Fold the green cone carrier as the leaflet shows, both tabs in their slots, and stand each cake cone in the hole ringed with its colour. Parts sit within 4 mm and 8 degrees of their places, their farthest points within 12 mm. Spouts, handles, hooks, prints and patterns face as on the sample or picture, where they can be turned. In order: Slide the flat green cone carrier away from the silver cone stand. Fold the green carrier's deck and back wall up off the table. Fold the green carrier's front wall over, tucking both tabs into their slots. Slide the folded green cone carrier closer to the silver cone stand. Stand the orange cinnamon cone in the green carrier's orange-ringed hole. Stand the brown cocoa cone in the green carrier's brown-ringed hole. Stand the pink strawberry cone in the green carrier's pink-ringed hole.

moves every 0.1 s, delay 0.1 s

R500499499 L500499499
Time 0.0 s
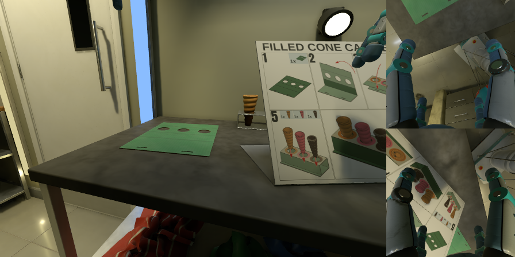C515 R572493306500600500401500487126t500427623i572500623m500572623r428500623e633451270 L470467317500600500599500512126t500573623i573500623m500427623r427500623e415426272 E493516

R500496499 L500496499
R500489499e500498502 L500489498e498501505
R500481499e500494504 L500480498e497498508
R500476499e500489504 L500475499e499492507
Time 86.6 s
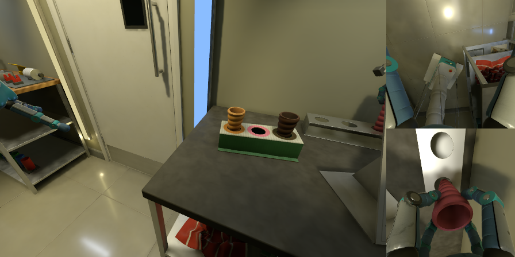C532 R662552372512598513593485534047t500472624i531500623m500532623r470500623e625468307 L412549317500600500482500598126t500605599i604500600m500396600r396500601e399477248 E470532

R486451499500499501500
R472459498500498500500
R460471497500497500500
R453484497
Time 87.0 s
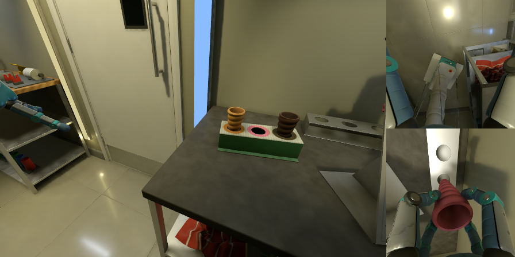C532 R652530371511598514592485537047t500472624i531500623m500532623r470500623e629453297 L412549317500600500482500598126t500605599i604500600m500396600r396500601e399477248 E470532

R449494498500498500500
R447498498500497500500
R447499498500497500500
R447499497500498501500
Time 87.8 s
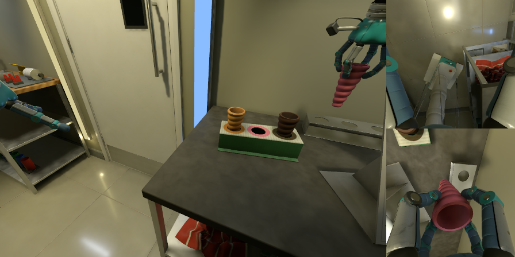C532 R606528369510598515588484544047t500472624i531500623m500532623r470500623e627452299 L412549317500600500482500598126t500605599i604500600m500396600r396500601e399477248 E470532

R448499497e487503518
R448498497500498500500
R447497498500497500500
R447500497499497500500
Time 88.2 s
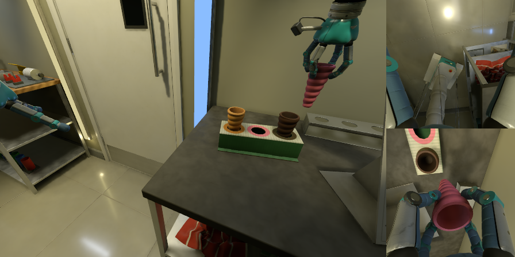C532 R583527369509598515587485547047t500472624i531500623m500532623r470500623e621453308 L412549317500600500482500598126t500605599i604500600m500396600r396500601e399477248 E470532

R448501497500497500500
R448503497
R458513497500498501500
R475529499
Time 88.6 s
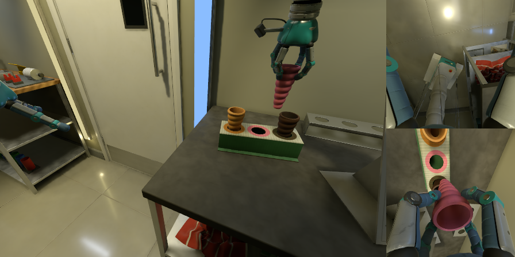C532 R563529368509598515585485550047t500472624i531500623m500532623r470500623e613456316 L412549317500600500482500598126t500605599i604500600m500396600r396500601e399477248 E470532

R490535499500499500500
R497528499
R500516499e496503503
Re497500502
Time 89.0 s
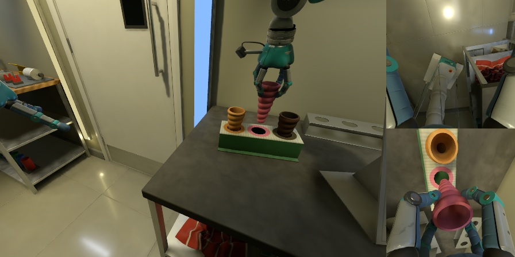C532 R555542368508598515584485552047t500472624i531500623m500532623r470500623e607463321 L412549317500600500482500598126t500605599i604500600m500396600r396500601e399477248 E470532

R501499499
hold
hold
R500506499
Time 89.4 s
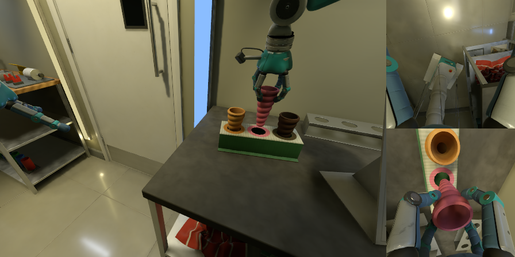C532 R555544367508598515584485552047t500472624i531500623m500532623r470500623e606463321 L412550317500600500482500598126t500605599i604500600m500396600r396500601e399477248 E470532

R500514499
R501521499
R501525499
R501527499
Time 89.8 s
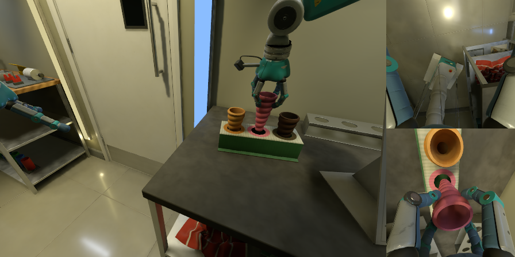C532 R555552367508599515584485552047t500472624i531500623m500532623r470500623e605467323 L412550317500600500482500598126t500605599i604500600m500396600r396500601e399477248 E470532

R500525499
R501519499
R501513499
R500507500
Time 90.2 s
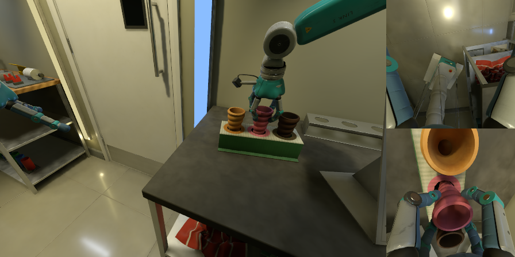C532 R555561367508599515584485552047t500472624i531500623m500532623r470500623e603471324 L412550317500600500482500598126t500605599i604500600m500396600r396500601e399477248 E470532

R500505499t500506499i494500498m500494499r505500499
Rt500502500i498500500m500498500r502500500
Rt500499500i501500500m500501500r499500500
Rt500498500i502500500m500502500r498500500
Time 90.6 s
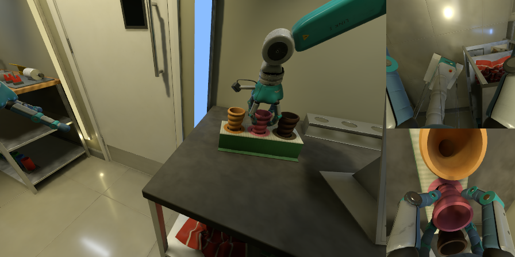C531 R555564367508598515584485552048t500471624i531500623m500533624r469500623e602473325 L412550317500600500482500598126t500605599i604500600m500396600r396500601e399477248 E470532

Rt500496500i503500500m500503500r496500500
Rt500495500i504500500m500504500r495500500
Rt500488499i510500500m500510500r490500500
Rt500491499i508500500m500507500r492500500
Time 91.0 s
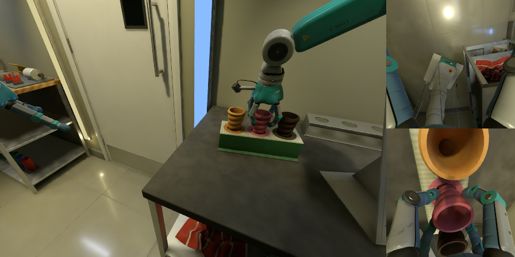C532 R555564367508599515584485552055t500467624i534500623m500536624r466500623e602473324 L412550317500600500482500598126t500605599i604500600m500396600r396500601e399477248 E470532

Rm500504500
hold
R500497500
R501489499
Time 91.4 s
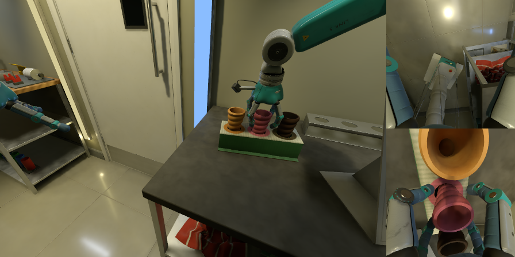C532 R555564367508599515584485552070t500458623i541500623m500542624r459500623e602473324 L412550317500600500482500598126t500605599i604500600m500396600r396500601e399477248 E470532

R501478499
R500467499
R500462499
R500467499
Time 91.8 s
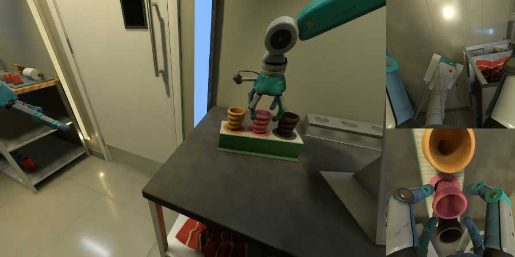C532 R555554367508598515584485552070t500458623i541500623m500542624r458500623e605467323 L412550317500600500482500598126t500605599i604500600m500396600r396500601e399477248 E470532

R500476499
R501487499
hold
hold
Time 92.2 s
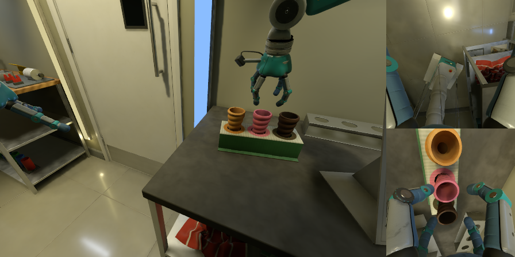C532 R556546367508598515584485552070t500458623i541500623m500542624r458500623e606464322 L412550317500600500482500598126t500605599i604500600m500396600r396500601e399477248 E470532

hold
hold
hold
hold
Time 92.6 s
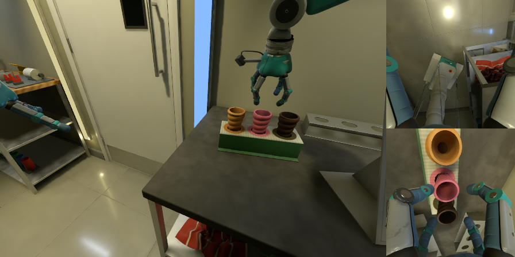C532 R555546367508598515584485552070t500458623i541500623m500542624r458500623e606464322 L412550317500600500482500598126t500605599i604500600m500396600r396500601e399477248 E470532

hold
hold
hold
hold
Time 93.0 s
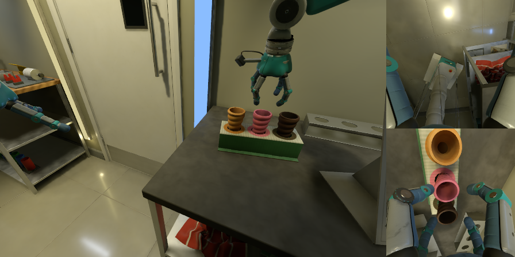C532 R555546367508598515584485552070t500458623i541500623m500542624r458500623e606464322 L412550317500600500482500598126t500605599i604500600m500396600r396500601e399477248 E470532

done
